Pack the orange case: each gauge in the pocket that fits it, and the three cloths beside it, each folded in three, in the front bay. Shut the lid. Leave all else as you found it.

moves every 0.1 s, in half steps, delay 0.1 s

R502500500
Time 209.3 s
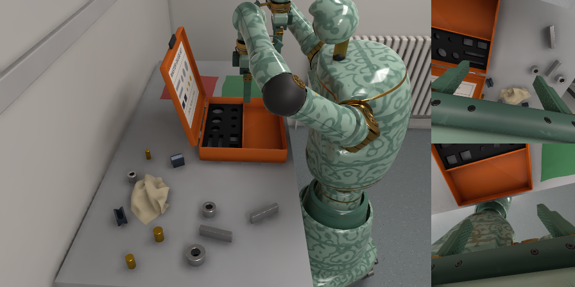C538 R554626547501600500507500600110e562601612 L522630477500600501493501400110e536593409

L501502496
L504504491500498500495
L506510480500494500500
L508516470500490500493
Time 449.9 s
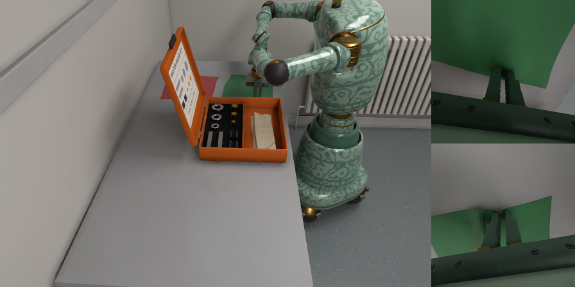C538 R554714656500600500599500486021e572647726 L546713600500600500599500485020e554642530

R502496502500500500513 L502494500500500500513
R502494502 L502494500
R500494500500500500512 L502494500500500500513
R500494500 L500494500
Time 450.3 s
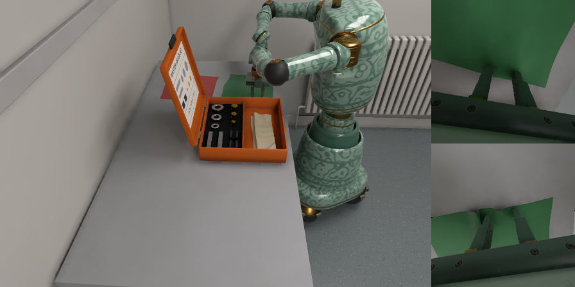C538 R554713657500600500599500486046e572646726 L546712600500600500599500485046e554642530

R500494500500500502510 L500494500500500500509
R502494500 L502494500
R502496500500500500500
hold
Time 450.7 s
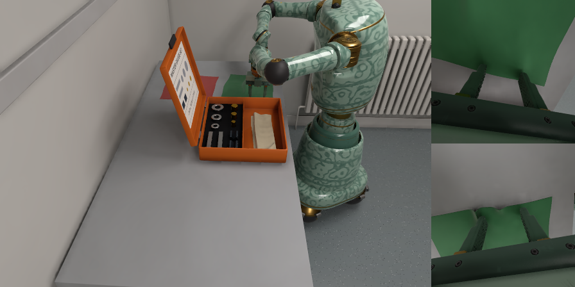C538 R554712657500600500599500486056e572646726 L546711600500600500599500485056e554641530

R500498500 L500498502
hold
hold
L500500500
R500502500500502500497 L498502502
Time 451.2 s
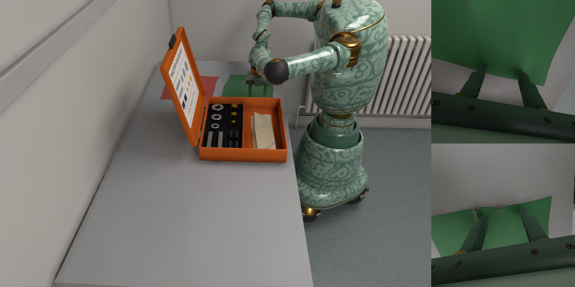C538 R554712657500600500599500486056e572646726 L546711600500600500599500485056e554641530

R500504500 L499504504500502500500
R500506502500502500500 L497506507
R500506502 L497506505
R500506500500502500500 L498506502
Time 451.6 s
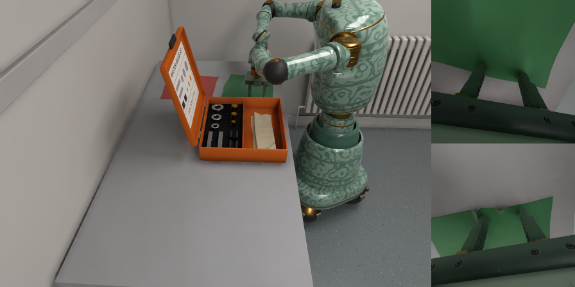C538 R554713657500600500599500485053e572646726 L545712601500600500599500484056e553641531

R500506500 L502506500500502500500
R500508500 L502508500
R500508500 L502508502
R500506500 L500506502500500500497
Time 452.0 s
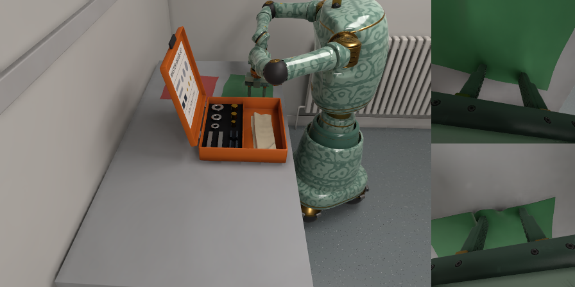C538 R554714657500600500599500484053e572647726 L545713601500600500599500484056e553642532

L500506500
hold
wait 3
R500506500500500502497 L500506500500500500497
hold
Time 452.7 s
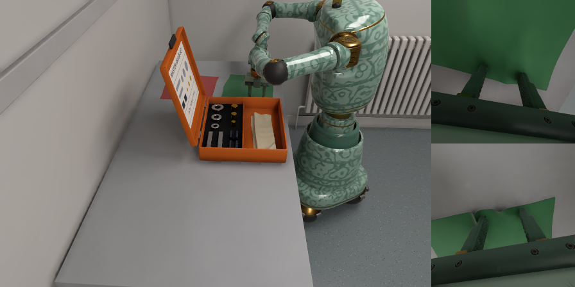C538 R554715657501600500599499484053e572647726 L545713601500600500599500484053e553642532

hold
hold
R500506500500500500496 L500506500500500500496
hold
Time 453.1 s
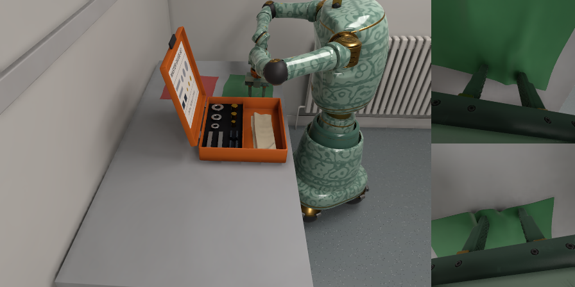C538 R554715657500600500599500484051e572647726 L545713601500600500599500484051e553642532

hold
hold
R500506500500500502497 L500506500500500500497
hold
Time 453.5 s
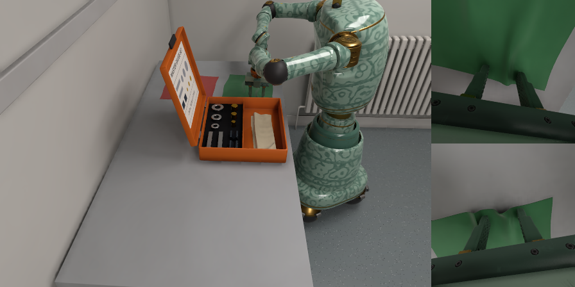C538 R554715657501600500599499484045e572647726 L545713602500600500599500484045e553642532

hold
hold
R498506502500500500496 L500506498500500500496
hold
hold
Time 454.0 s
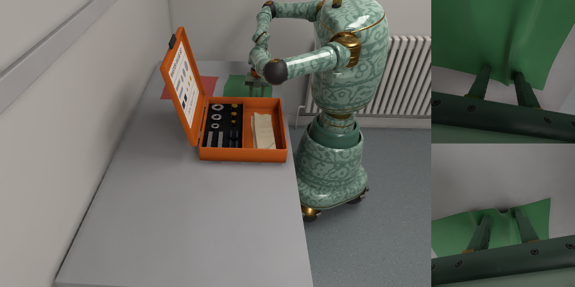C538 R554715657501600500599499484041e572647726 L545713601500600500599500483041e553642532

R500506500
R500506500500500502497 L500506500500498500497
hold
hold
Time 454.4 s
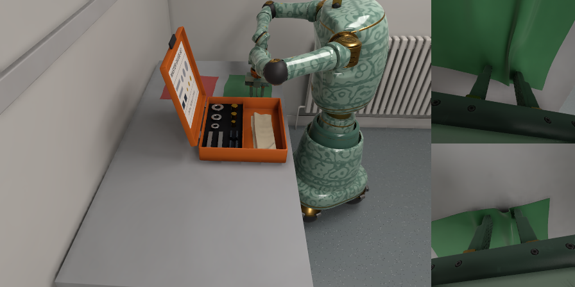C538 R554715657500600500599500484038e572647726 L545713601500600500599500484038e553642532

hold
R498506500500500500497 L502506500500500500496
hold
hold
hold
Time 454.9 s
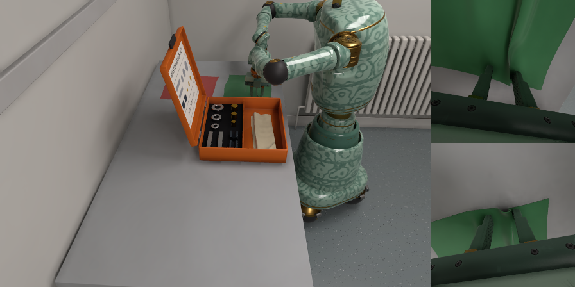C538 R554715657501600500599499484035e572647726 L545713601500600500599500484034e553642532

R500506500500500502496 L500506500500500500497
hold
hold
hold
R500506500500500500497 L500506500500500500497
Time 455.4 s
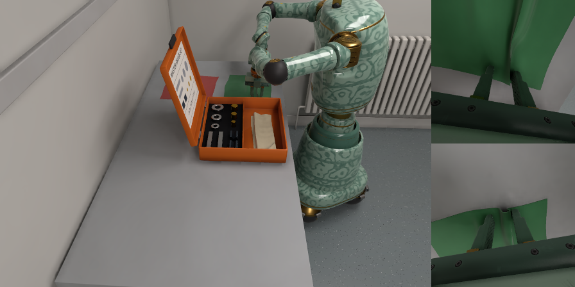C538 R554715657500600500599500484031e572647726 L545713601500600500599500484032e553642532

hold
hold
hold
R498506502500500502497 L500506498500500500496
R498506502500500502497
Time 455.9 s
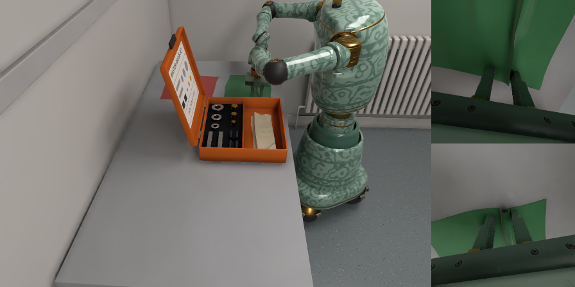C538 R554715657500600500599500484028e572647726 L545713602500600500599500484029e553642532

hold
R500506500500500500500 L500506500
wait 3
R500506500500500500496 L500506500500500500496
hold
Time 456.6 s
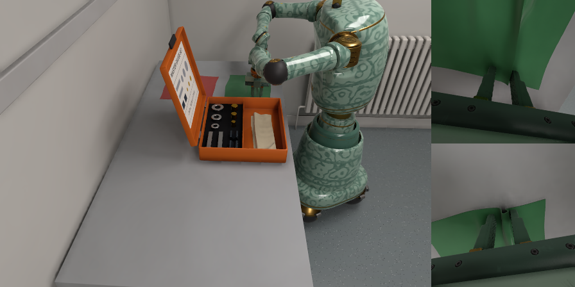C538 R554715657500600500599500484026e572647726 L545713601500600500599500484025e553642532

hold
hold
R498506500500500502496 L500506500500500500496
hold
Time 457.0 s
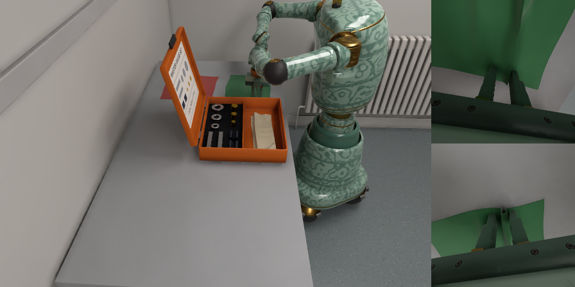C538 R554715657500600500599500484019e572647726 L545713601500600500599500484019e553642532

R500506500500500500497 L500506498500500500496
hold
R500506502500500500496 L500506498500500500495
hold
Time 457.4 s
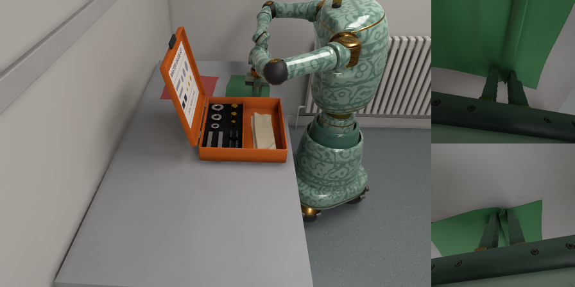C538 R554715657500600500599500484013e572647726 L545713601499600500599500484013e553642532

R500506502500500500497 L500506500500500498497
hold
R500506500500500500497 L500506500500500500497
hold
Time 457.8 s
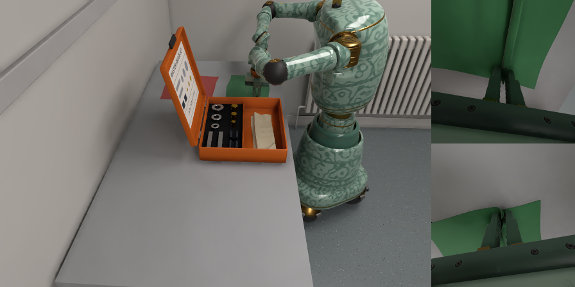C538 R554715657500600500599500484009e572647726 L545713602500600500599500484006e553642532

hold
R500506502500500500497 L502506498500500500497
hold
hold
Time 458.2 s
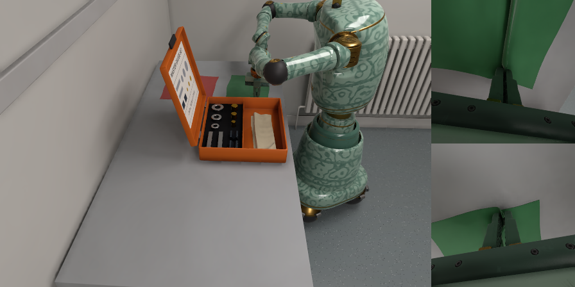C538 R554714657500600500599500484008e573647726 L545713602499600500599501484003e553642532

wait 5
R500504502 L502504498
R500502502 L502502498
R500496502 L500496500
R498490500 L500488500
R498482500 L500482500
R500476500 L500476498
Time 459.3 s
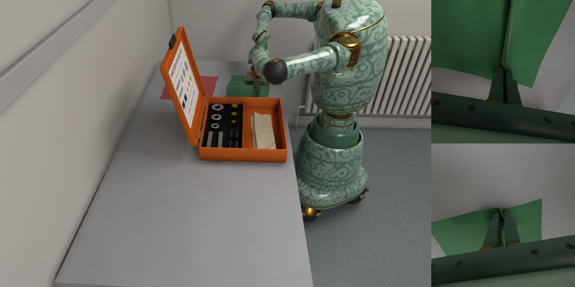C538 R554713657500600500599500484007e572647726 L545712602500600500599500484003e553642532

R500470500 L500472498
R498466500 L498468500
R496462501 L498462500
R496460501500498500500 L498458500500498500500
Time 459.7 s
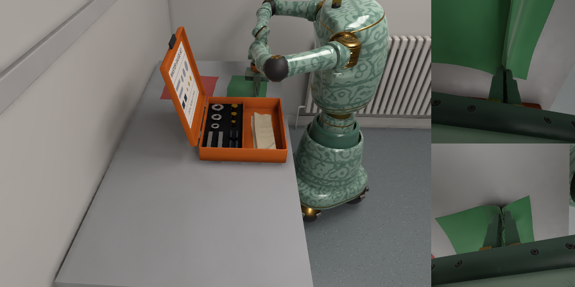C538 R553707657500600500599500484007e572643727 L544706601500600500599500484003e553638531

R494458501 L496458499
R492456502 L496458499500498498500
R492456500502498500500 L494456499500498500500
R492456500 L494456499500498500500
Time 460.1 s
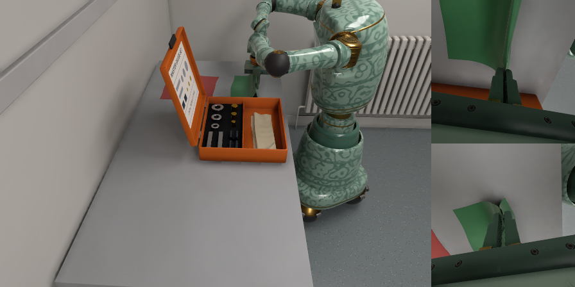C538 R551698657500600500599500485007e572638727 L544697602500600500599500485003e554633531

R492456502500498500500 L496456499500498500500
R492456502 L496456501
R490456502500498500500 L494456501498498500500
R492456500500496500500 L494456499498496500500
